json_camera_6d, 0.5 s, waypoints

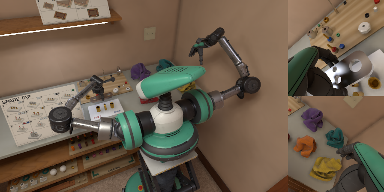R 340 -244 1094, 0 75 66, -40 -60 69, 96, tips 15 -12 123, 21 106 124, 4 106 125, -13 107 122, -28 104 102. L -307 3 1206, 3 80 61, 40 54 -74, 54, tips 15 -12 124, 24 -81 125, 6 -81 125, -10 -42 56, -22 -42 51. Base. Camera 920, 0 -75 -66
{"right": {"position": [0.340, -0.244, 1.094], "rotation": [-0.918, 0.260, -0.299, -0.396, -0.603, 0.693], "gripper": 0.096, "thumb": [0.015, -0.012, 0.123], "index": [0.021, 0.106, 0.124], "middle": [0.004, 0.106, 0.125], "ring": [-0.013, 0.107, 0.122], "little": [-0.028, 0.104, 0.102]}, "left": {"position": [-0.307, 0.003, 1.206], "rotation": [0.917, -0.266, 0.298, 0.398, 0.545, -0.738], "gripper": 0.054, "thumb": [0.015, -0.012, 0.124], "index": [0.024, -0.081, 0.125], "middle": [0.006, -0.081, 0.125], "ring": [-0.010, -0.042, 0.056], "little": [-0.022, -0.042, 0.051]}, "base": [0.000, 0.000, 0.000]}

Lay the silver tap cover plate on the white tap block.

{"right": {"position": [0.340, -0.244, 1.095], "rotation": [-0.918, 0.260, -0.298, -0.396, -0.603, 0.693], "gripper": 0.096, "thumb": [0.015, -0.012, 0.123], "index": [0.021, 0.106, 0.124], "middle": [0.004, 0.106, 0.125], "ring": [-0.013, 0.107, 0.122], "little": [-0.028, 0.104, 0.102]}, "left": {"position": [-0.310, 0.000, 1.210], "rotation": [0.916, -0.262, 0.302, 0.400, 0.602, -0.691], "gripper": 0.040, "thumb": [0.016, -0.034, 0.121], "index": [0.023, -0.069, 0.124], "middle": [0.006, -0.070, 0.122], "ring": [-0.010, -0.043, 0.056], "little": [-0.021, -0.041, 0.051]}, "base": [0.000, 0.000, 0.000]}
